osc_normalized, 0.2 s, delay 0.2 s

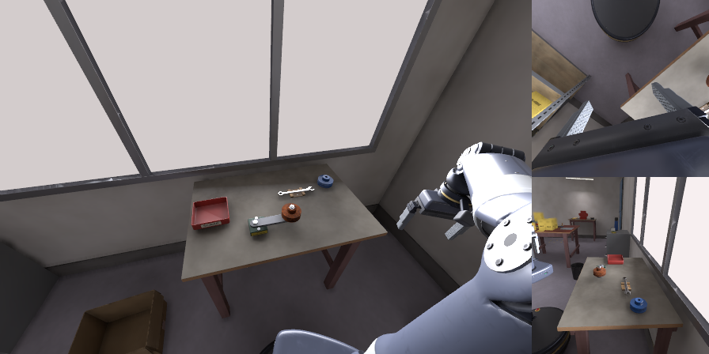R 425 -173 285, 0 0 -100, 0 100 0, 110. Base. Camera 20 177 706, 76 21 -62, 27 -96 0

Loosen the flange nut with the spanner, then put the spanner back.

[0.001, -0.004, 0.000, 0.000, 0.000, 0.000, -1.00, 0.275, -0.097, 0.147]
